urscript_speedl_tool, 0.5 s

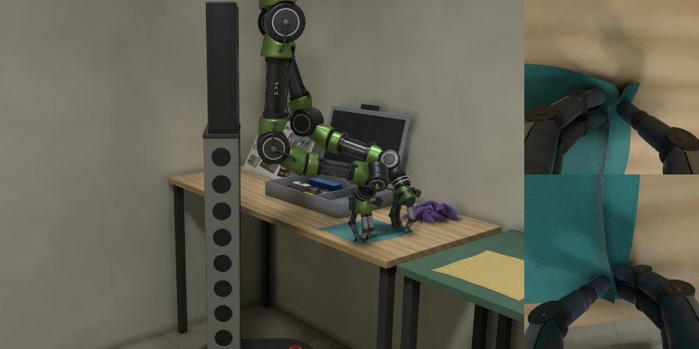R 326 696 2077, 1 100 1, 53 1 -85, 4, tips 0 -10 145, 12 11 146, -12 12 146. L 490 695 2178, 1 100 -1, 54 -1 -84, 9, tips 0 14 145, 12 -13 147, -12 -12 147. Base. Camera 712, 0 23 97, 100 0 0

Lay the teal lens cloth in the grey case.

speedl(in_tool([0.000, 0.000, 0.000, 0.00, 0.00, 0.00]), a=5) # right
rq_move(255) # right
set_thumb([0.000, 0.000, 0.000]) # right
set_index([0.000, 0.001, 0.000]) # right
set_middle([0.000, -0.010, 0.001]) # right
speedl(in_tool([0.000, 0.000, 0.000, 0.00, 0.00, 0.00]), a=5) # left
rq_move(242) # left
set_thumb([0.000, 0.003, 0.000]) # left
set_index([0.000, -0.005, 0.001]) # left
set_middle([0.000, 0.012, 0.001]) # left
set_base([0.000, 0.000, 0.000])
